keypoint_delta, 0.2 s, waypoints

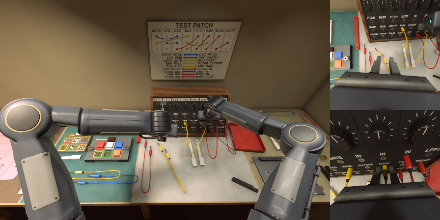R 228 639 595, 0 93 37, 100 0 1, 24. L 1 529 429, 9 85 52, 99 0 -16, 24. Base. Head 0 42. Camera 745, 0 67 74, 100 0 0

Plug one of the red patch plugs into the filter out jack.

R500479491500500501500500501 L487519497498494510497493508 B500500500 E499500
